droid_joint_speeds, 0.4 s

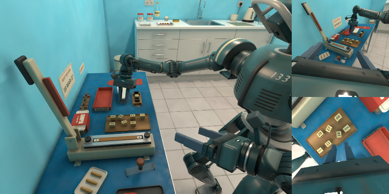R joints 50 44 -30 80 -112 96 -39, 556 -325 842, 19 28 -94, 83 -56 -1, 26. L joints 19 49 -7 135 -96 53 -35, 419 124 1013, 50 -83 -25, -83 -39 -39, 110. Torso joints 300. Camera 619 391 1333, -21 -81 -55, -97 24 2

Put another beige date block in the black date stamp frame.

[-0.01, -0.21, -0.12, -0.11, -0.21, -0.20, 0.31, 0.76, 0.00, 0.00, 0.00, 0.00, 0.00, 0.00, 0.00, 0.00, 0.000]
